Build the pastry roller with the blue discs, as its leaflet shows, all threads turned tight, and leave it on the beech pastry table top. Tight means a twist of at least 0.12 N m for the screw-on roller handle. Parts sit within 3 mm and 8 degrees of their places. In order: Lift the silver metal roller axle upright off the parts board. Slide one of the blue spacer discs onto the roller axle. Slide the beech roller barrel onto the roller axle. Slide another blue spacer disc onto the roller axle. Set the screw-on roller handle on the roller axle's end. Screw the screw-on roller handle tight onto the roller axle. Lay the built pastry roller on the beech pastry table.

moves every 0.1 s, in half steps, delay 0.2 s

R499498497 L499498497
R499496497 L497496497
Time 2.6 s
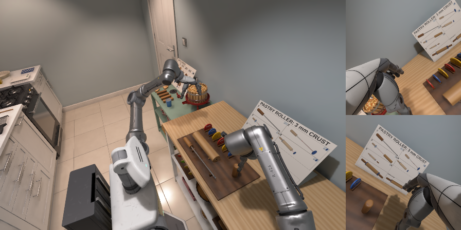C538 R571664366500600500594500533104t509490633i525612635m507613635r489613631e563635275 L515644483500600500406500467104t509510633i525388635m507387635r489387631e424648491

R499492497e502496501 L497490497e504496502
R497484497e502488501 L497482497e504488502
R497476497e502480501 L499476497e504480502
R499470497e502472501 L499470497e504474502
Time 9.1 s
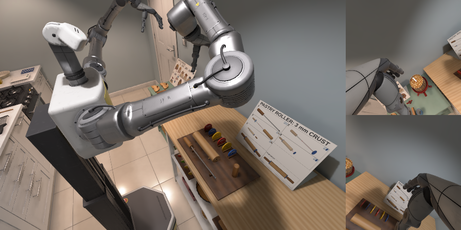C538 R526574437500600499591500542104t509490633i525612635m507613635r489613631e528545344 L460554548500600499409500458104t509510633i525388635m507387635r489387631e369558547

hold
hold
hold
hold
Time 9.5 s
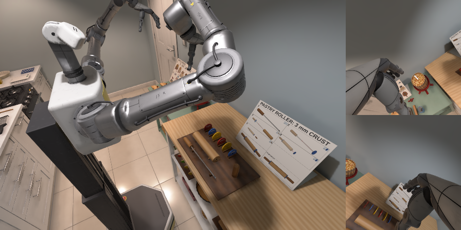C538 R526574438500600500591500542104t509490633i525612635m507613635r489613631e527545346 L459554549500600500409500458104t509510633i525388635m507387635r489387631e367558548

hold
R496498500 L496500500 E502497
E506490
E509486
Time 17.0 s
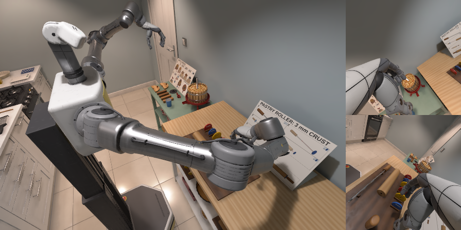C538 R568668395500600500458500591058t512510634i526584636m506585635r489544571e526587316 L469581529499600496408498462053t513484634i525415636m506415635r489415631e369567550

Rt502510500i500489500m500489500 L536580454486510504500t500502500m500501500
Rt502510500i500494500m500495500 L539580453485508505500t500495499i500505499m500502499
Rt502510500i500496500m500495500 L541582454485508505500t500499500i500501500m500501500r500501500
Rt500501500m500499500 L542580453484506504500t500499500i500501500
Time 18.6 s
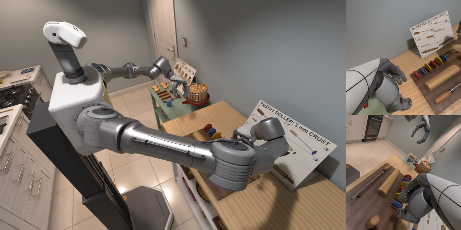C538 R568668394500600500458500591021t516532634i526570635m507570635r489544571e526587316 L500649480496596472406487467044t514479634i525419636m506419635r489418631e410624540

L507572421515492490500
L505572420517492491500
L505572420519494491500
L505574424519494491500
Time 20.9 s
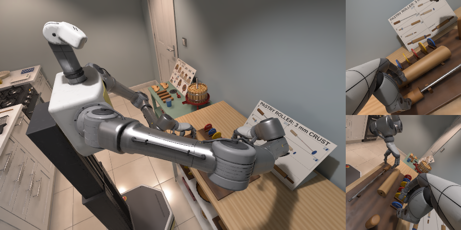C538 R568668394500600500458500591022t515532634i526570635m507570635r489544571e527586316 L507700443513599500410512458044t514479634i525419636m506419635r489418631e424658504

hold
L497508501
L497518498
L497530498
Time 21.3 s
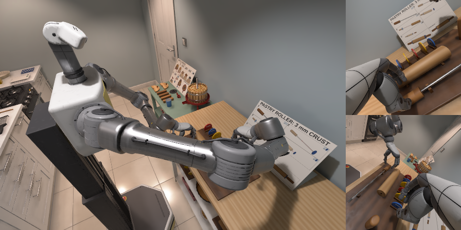C538 R568668394500600500458500591022t515532634i526570635m507570635r489544571e527586316 L507701443513599500410512458044t514479634i525419636m506419635r489418631e424658504

L498534496
L499534497
L500530500e500502496
L501522503e503500499
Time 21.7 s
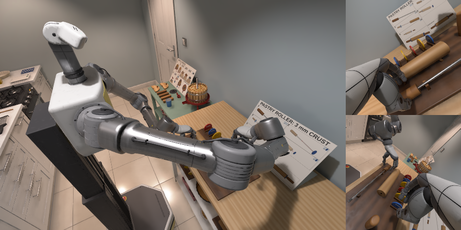C538 R568668394500600500458500591022t515532634i526570635m507570635r489544571e526586316 L507707442513599500410512458044t514479634i525419636m506419635r489418631e422660502

L501516503e501500498
hold
L497502501
hold
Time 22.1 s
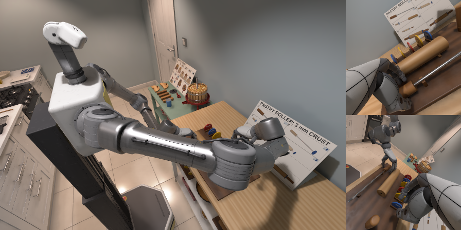C538 R568668394500600500458500591022t515532634i526570635m507570635r489544571e527586316 L507712442513599500410512458044t514479634i525419636m506419635r489418631e422660502

Lt500497500i500504499m500503500r500504500
Lt501496500i500506499m500504500r500505500
Li500505500m500505500r500505500
Lt501497500i500503500m500504500r500505500
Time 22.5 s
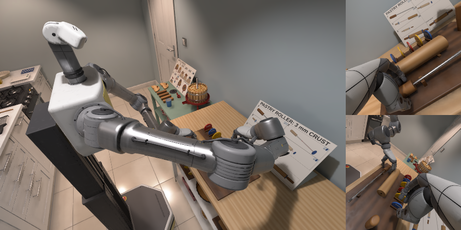C538 R568668394500600500458500591022t515532634i526570635m507570635r489544571e527586316 L507712442513599500410512458039t514477634i525422635m506422635r489421631e422660502

Lt500497500i500503500m500504500r500505500
Li500504500m500504500r500505500
Lt500497500m500504500r500505500
Lt501497500i500504500m500504500r500505500
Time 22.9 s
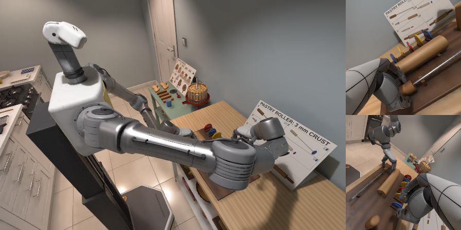C538 R568668394500600500458500591022t515532634i526570635m507570635r489544571e527586316 L507712442513599500410512458031t515474634i525426635m506427635r489427631e422660502

Lt500501500i500504500m500504500r500501500
Li500504500m500499500
Li500501500m500499500r500499500
Lt501486498i499504499m500503499r500502499
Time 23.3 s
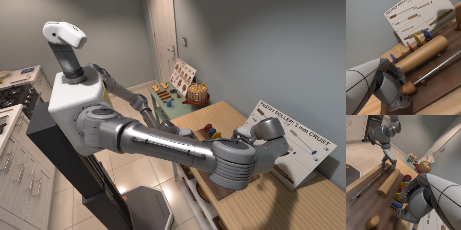C538 R568668394500600500458500591022t515532634i526570635m507570635r489544571e527586316 L507712442513599500410512458029t514475634i525430635m506430635r489430632e422660502

Lt503473492i499511496m500508497r500504499
Lt504465488i498517494m500510497r500505498
Lt503467488m500510496
Lt503468488i498518493m500511496
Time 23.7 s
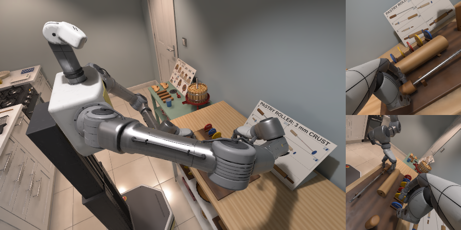C538 R568668394500600500458500591022t515532634i526570635m507570635r489544571e527586316 L507712442513599500410512458025t515471634i525431635m507430635r489430631e422660502

Lt503468488
Lt503468488m499511496
Lt503468488i498518494
L496492502499500497500t503467488
L495484504496500495500t503467488
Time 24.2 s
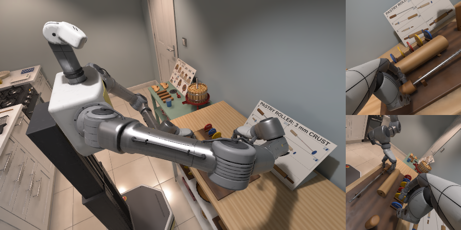C538 R568668394500600500458500591022t515532634i526570635m507570635r489544571e527586316 L507712442513599500410512458024t515471634i525431635m507430635r489430631e422660502

L494474506490498494500t503467488r500504499
L493462508486498492500t503467487
L493454512481498489500t503467487e477490531
L492456514478498487500t503467488e470490536
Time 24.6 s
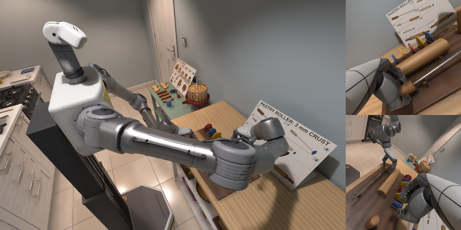C538 R568668394500600500458500591022t515532634i526570635m507570635r489544571e527586316 L507709443516599495411512457024t515471634i525431635m506430635r489430631e419660504

L491464516474498485500t503468488e458496531
L488476516471496483500t503468488e444500528
L487484518470496480500t503468488e437502524
L486490520468496479500t503468488e433504519
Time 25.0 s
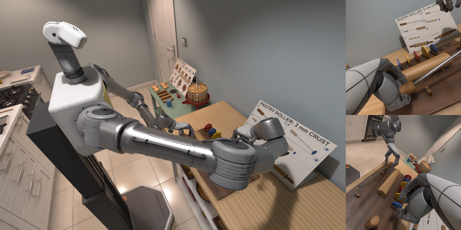C538 R568668395500600500458500591022t515532634i526570635m507570635r489544571e526586316 L506700446527593476413513452024t515471634i525431635m506430635r489430631e410659511

L486494520467496481500t503468488e432506513
L489494519467496481500t503468488e430508505
L489494519467496478500t503468488e429512495
L489494519467496478500t502468488
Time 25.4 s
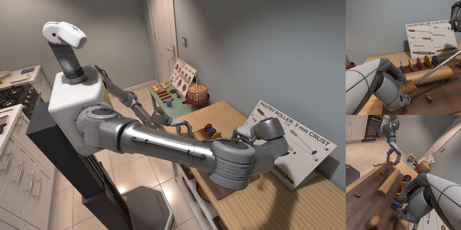C538 R568668394500600500458500591022t515532634i526570635m507570635r489544571e526586316 L504698448539582459416513447024t515471634i525431635m506430635r489430631e396660514

R495502504501500498500 L488496516466496480500t502468488
R491508511504500493500 L488498516467496481500t502468488
R482516522505500487500 L488500516468496479500t502468488
R476526532509500480500 L488502516467494478500t502468488
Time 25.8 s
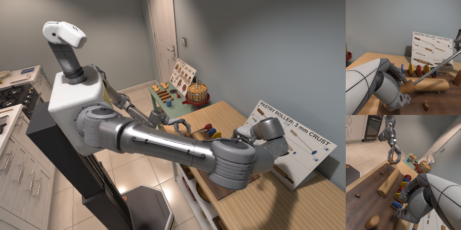C538 R568669395501600500458500591022t515532634i526570635m507570635r489544571e526587316 L503696451551564442419511442024t515471634i525431635m506430635r489430631e380664509

R473534542512500475500 L488506516466494480500t502468488
R470542547516500470500 L488508516467496481500t502468488
R470544547516500470500 L491508516467496481500t502468488
R474546545513500473500 L491508516467494481500t502468488
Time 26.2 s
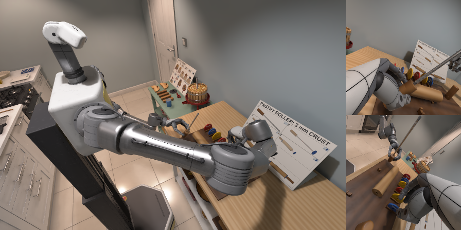C538 R564675403516598507458500591022t515532634i526570635m507570635r489544571e525591314 L502696454560540431422508437024t515471634i525431635m506430635r489430631e366674488

R485546538510500478500 L492508514467494481500t502468488
R496548530508500486500 L490508513470496480500t502468488
R507548520504500493500 L491506511475496483500t502468488
R509546512 L493504508481496489500t502468488
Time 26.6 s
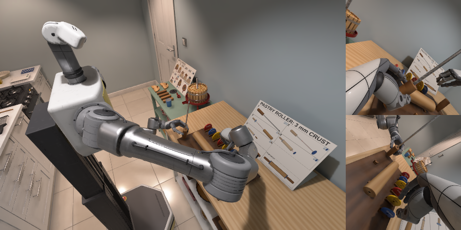C538 R561685412533593515459500591022t515532634i526570635m507570635r489544571e524599315 L500697457566514426425503434024t515471634i525431635m506430635r489430631e364679466

R509536508 L497500505490498494500t502468488
R506526506 L496498502497498498500t502468488
R502514504 Lt502468488
R501504503 Lt502468488
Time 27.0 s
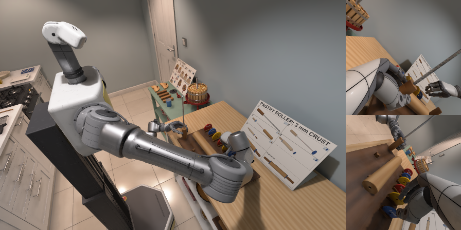C538 R564695414534593516458500591022t515532634i526570635m507570635r489544571e524607319 L500698459568501426426501432024t515471634i525431635m506430635r489430631e365679460

Lt502468488
Lt502468488
Lt502468488
R499502502 L500502500t501472490i498516494m500510496r500503499
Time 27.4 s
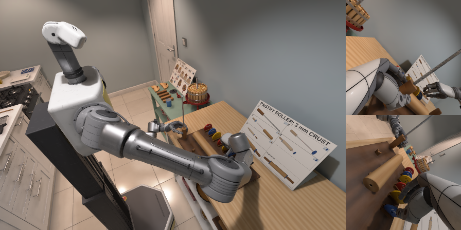C538 R565696415535592516458500591022t515532634i526570635m507570635r489544571e524608319 L499698459568501427427501432024t515471634i525431635m506430635r489430631e365679460

R503512502 L500508500499500497500t500475492i498515495m500509497
R509522505 L499514497500500496500t500477493i498513496m500508498
R510528506 L498516499t500478493r500502500e516504484
R509526505501500498500 L500512500t499479494i499512496m500507497
R506520506 L497510501t499480494i499511496m500507497
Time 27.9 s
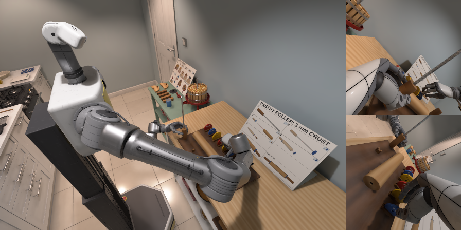C538 R566700415535592516458500591022t515532634i526570635m507570635r489544571e523613322 L500700458568500427427502432025t515471634i524431635m506430635r489430631e367680457

R502512504 L497504501t499481494r500503499
Lt499481495i499510497
Lt499481495
Rt500501500i500499500m500498500 Lt499486497i499508498m500505499r500502500
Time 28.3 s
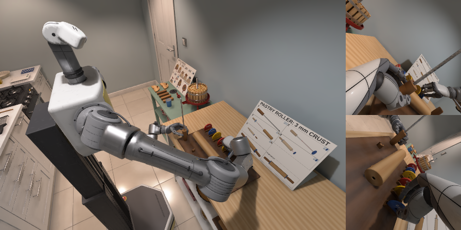C538 R568704416535592517458499591022t515532634i526570635m507570635r489544571e522616323 L500702458568500427427502432025t515472634i525431635m507430635r489430631e368680457

Rt501504500i500496500m500495500 Lt500495499i499503499m500502499r500501500
Rm500495500 Lt500500499i500499500m500499500r500499500
Rt501504500i500496500m500495500 Lt500500499
Rt500503500i500496500m500495500 Lt500501500i500499500m500499500r500499500
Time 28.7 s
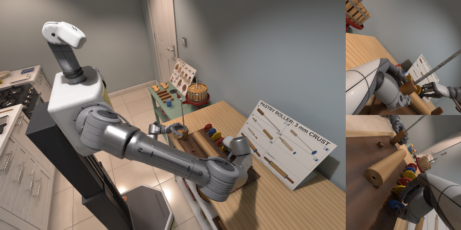C538 R568704416535592516458500591017t516534634i526568635m507566635r489544571e523616323 L500702458568500427427502432026t515473634i525430635m507430635r489430632e368680457

Rt500503501i500496501m500495500 Li500499500m500499500r500499500
Rt500503500i500496500m500495499 Lt500502500i500497500m500497500r500497500
Rt501504500i500495500m500495500 Lt500502500r500497500
Rt501505500i500494500m500495500 Li500497500m500497500r500496500
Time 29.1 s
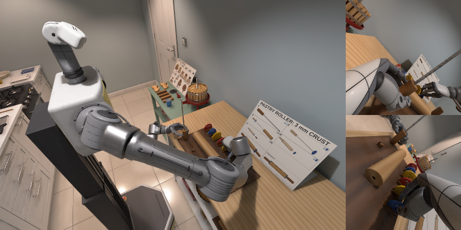C538 R568704416535592516458500591008t516538635i526563636m507560636r489544571e523616323 L500702458568500427427502432030t514474634i525428635m507428636r489428632e368680457

Rt500501500i500495500m500501500 Lt500499500m500498500r500497500
Rt500504499i499498499m500498499 Lt500499500i500498500
Rt501512496i499496498m500495497r500500498
Rt502519493i498494497m499490495r500500497
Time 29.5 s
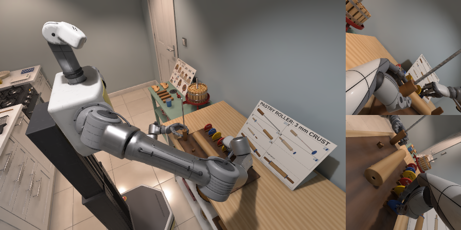C538 R568704416535592517458500591004t516538635i526558636m507559636r489544571e523616323 L500702458568500427427502432034t514475634i525425635m507425636r489424632e368680457

Rt502520492i498492496r500500497
Rt502519493i498491496m499489495r500500497
Rt502518493r500500497
Rt502518493r500500497
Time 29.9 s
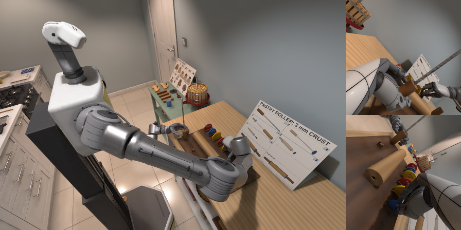C538 R568704416535592516458500591001t517541634i525558635m506558635r489544568e523616323 L500702458568500427427502432035t514475634i525424635m507424636r489423632e368680457

Rt502519493m499490495r500500497
Rt502519493r500501497
R497496501t502519493i498492497r500501497
R497490501t501519493r500501497
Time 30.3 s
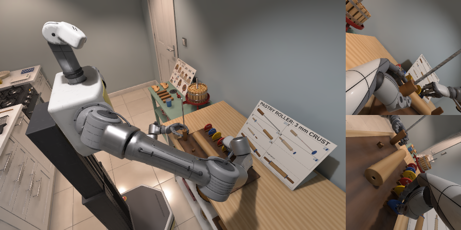C538 R568704416535592517458500591001t517541634i526558635m506557636r489544564e523616323 L500702458568500427427502432035t514475634i525424635m507424636r489423632e368680457

R497482501t501519493r500501498
R497466501t501519493r500501498
R497452501t501519493r500502499
R490438501503500502500t501519493
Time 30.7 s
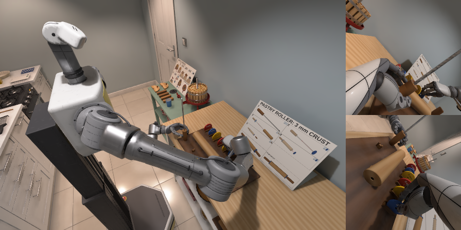C538 R568701416535592517458500591001t517541634i526558635m506557636r489545561e523613322 L500702458568500427427502432035t514475634i525424635m507424636r489423632e368680457

R482428503510500506500t501519493
R469424505520500509500t501519493
R455424509527500513500t501519493
R447424511530500516500t501519493
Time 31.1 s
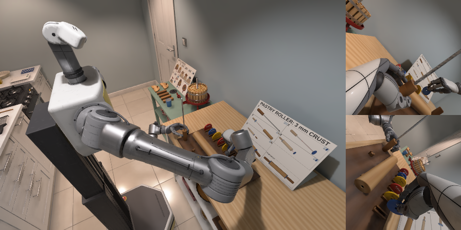C538 R564686417532592523459491591001t517541634i526558635m506557636r489547560e523606316 L500702458568500427427502432035t514475634i525424635m507424636r489423632e368680457

R445424511535500516500t501519493
R444426513537500517500t501519493
R444428513537500517500t501519493
R443428515537500517500t501519493
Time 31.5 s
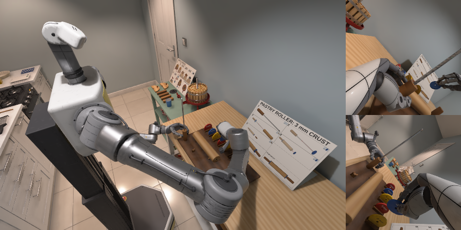C538 R553670420522587544462466586001t517541634i526558635m506557635r489547560e517610305 L500702458568500427427502432035t514475634i525424635m507424636r489423632e368680457

R442428512537500517500t501519493
R442428512537500517500t501518493
R441430514537500517500t501518493
R441432514537502517500t500519493
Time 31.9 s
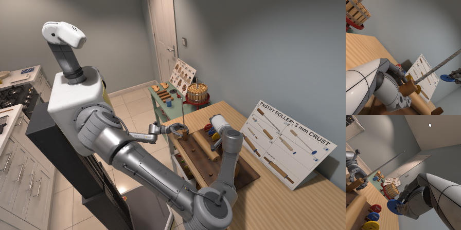C538 R541654424513575565467441574001t517541634i526558635m506557635r489547560e508619297 L500702458568500427427502432035t514475634i525424635m507424636r489423632e368680457

R443436515537502517500t500518493
R441442517538500515500t500518493
R440448516538500515500t500518493
R440452516537502517500t500518493
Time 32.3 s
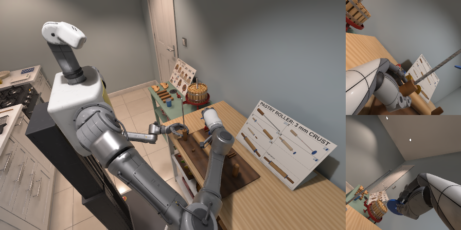C538 R529640427505557582476421556001t517541634i526558635m506557635r489547560e499632295 L500702458568500427427502432035t514475634i525424635m507424636r489423632e368680457

R440456516537502517500t500518493
R441458517537500517500t500518493
R441456517537500517500t500518493
R441456517537502517500t500518493
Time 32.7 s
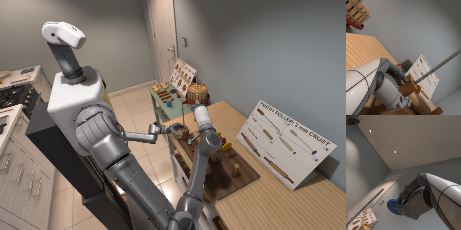C538 R516629431500535594486407534001t517541634i526558635m506557635r489547560e486649300 L500702458568500427427502432035t514475634i525424635m507424636r489423632e368680457

R441458517537502517500t500518493
R446464521533502515500t500518493
R454476526528500512500t500518493
R468494535518500508500t500518493
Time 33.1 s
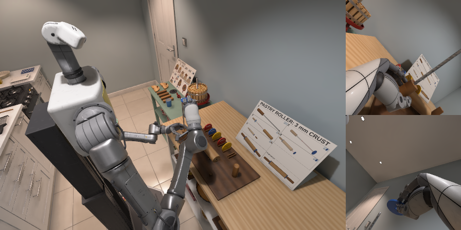C538 R505620435499510600498400510001t517541634i526558635m506557635r489547560e470666311 L500702458568500427427502432035t514475634i525424635m507424636r489423632e368680457

R482510543509500505500t500518493
R493522547t500518493
R496526546t499518493
R497520537t499518493
